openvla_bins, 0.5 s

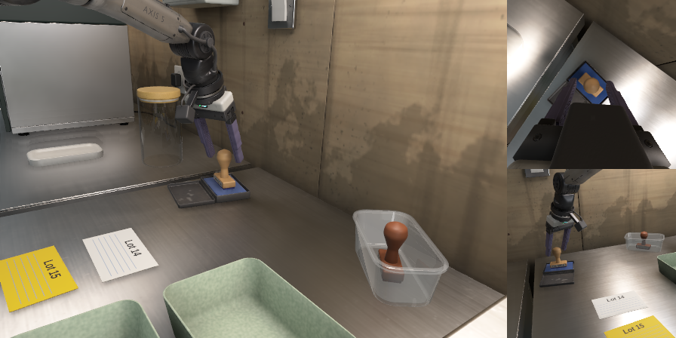R -59 -31 783, 17 73 66, 89 18 -42, 55. Camera 316, 3 -94 -34

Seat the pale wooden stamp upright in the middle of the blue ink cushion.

114 81 83 128 128 128 255
